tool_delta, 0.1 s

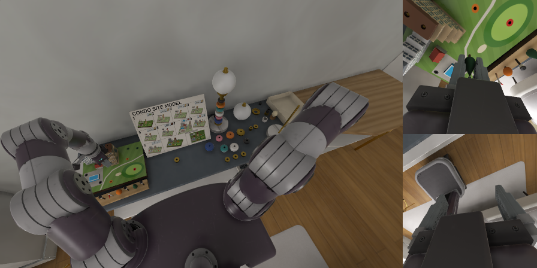R 299 735 246, 1 100 1, 100 -1 9, 94. L -491 749 320, -1 100 0, 77 0 -63, 20. Base. Camera 874, 0 83 56, 100 0 0

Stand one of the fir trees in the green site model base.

R500500500 L553476495500501501480 B500500500
